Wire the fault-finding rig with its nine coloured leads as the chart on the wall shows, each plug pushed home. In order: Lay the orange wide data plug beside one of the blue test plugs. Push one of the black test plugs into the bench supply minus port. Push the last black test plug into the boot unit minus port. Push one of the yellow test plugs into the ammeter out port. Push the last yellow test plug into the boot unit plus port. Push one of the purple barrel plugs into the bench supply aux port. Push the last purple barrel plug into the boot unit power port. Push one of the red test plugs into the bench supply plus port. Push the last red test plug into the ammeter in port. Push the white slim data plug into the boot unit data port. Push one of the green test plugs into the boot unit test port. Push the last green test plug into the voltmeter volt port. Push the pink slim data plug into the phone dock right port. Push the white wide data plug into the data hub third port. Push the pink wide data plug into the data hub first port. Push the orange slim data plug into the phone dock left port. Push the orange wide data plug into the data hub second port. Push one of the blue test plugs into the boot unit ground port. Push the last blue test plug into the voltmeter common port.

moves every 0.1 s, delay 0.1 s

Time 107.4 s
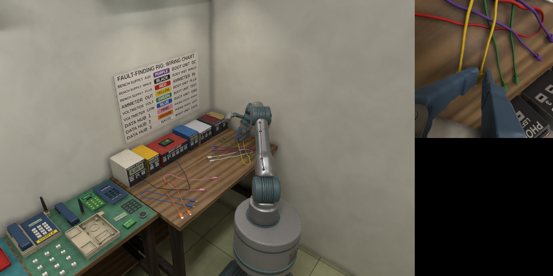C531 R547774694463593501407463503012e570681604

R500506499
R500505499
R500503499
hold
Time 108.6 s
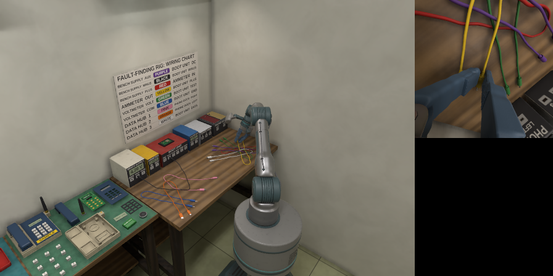C531 R548775694462593502408462503010e570682604

hold
hold
hold
R500493497500498499500
R501481495500496498500
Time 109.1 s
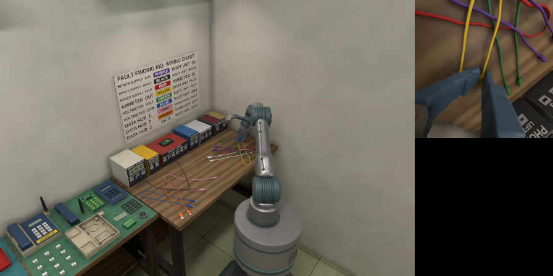C531 R548775693462593501407462502010e570681604

R501465491500494497500
R502455486500494497500
R503448483500495497500
R504444480500495497500
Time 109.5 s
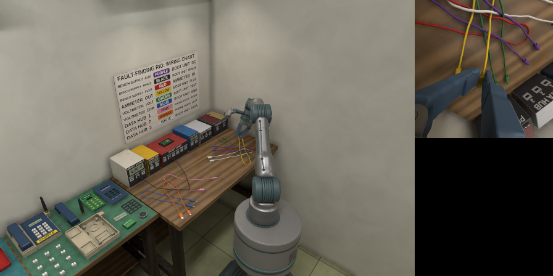C531 R548761690466594499406466495010e570676600

R503441479503496497500
R503441478506497497500
R503441478510498498500
R504442478514499499500
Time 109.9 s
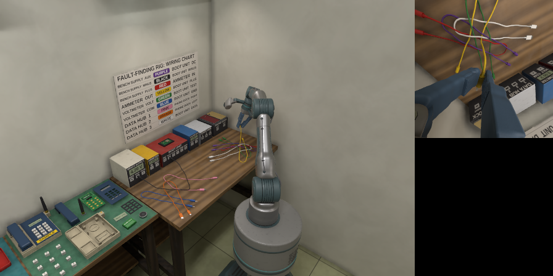C531 R550734680470595506405471488010e569658582

R503441478516499500500
R503440479516500501500
R503441481516500501500
R503443481515500501500
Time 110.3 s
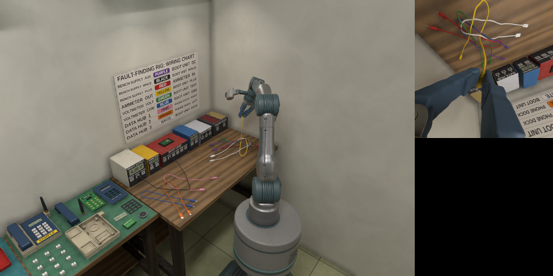C531 R551712672470592526405474481010e569647564

R502450484513500501500
R501462488510500501500
R500479493505500501500
R500492497502500500500
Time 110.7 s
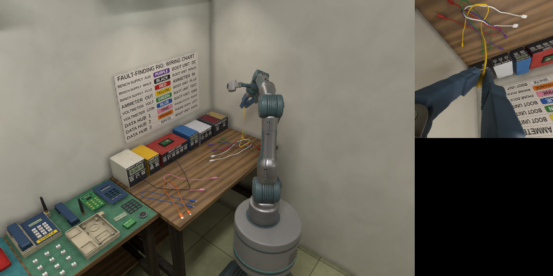C531 R552693666468585542406476477010e569640546

hold
hold
hold
hold
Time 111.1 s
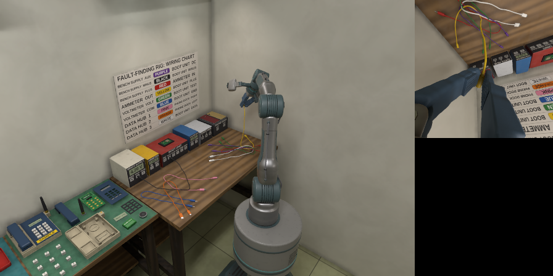C531 R552693667468585542406476477010e569640545

hold
R500499498
hold
R500498498
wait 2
R500484497504500501500
